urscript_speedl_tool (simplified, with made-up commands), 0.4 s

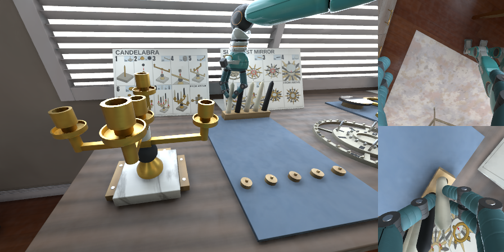R 166 164 535, 0 100 0, -68 0 73, 7, tips 0 -13 145, 12 10 146, -12 12 147. L -452 -118 -257, 0 100 0, 83 0 56, 126, tips 0 75 145, 12 -74 147, -12 -74 147. Base. Head -34 30. Camera 278, 0 50 87, 100 0 0

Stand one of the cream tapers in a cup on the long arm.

right: speedl(in_tool([0.005, -0.001, -0.073, -0.01, 0.01, -0.04]), a=5)
right: rq_move(255)
right: set_thumb([0.000, 0.000, 0.000])
right: set_index([0.000, -0.003, -0.001])
right: set_middle([0.000, -0.002, 0.001])
left: speedl(in_tool([0.000, 0.000, 0.000, 0.00, 0.00, 0.00]), a=5)
left: rq_move(0)
left: set_thumb([0.000, 0.000, 0.000])
left: set_index([0.000, 0.000, 0.000])
left: set_middle([0.000, 0.000, 0.000])
set_base([0.000, 0.000, 0.000])
set_head([0.00, 0.00])
